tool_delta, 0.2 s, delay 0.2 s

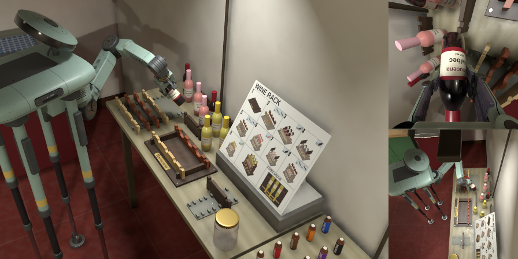R -108 1050 1711, 19 84 51, -69 48 -55, 49. Base. Camera 1238, 1 60 80, 100 -1 0

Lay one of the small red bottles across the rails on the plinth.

R584547440488515455489
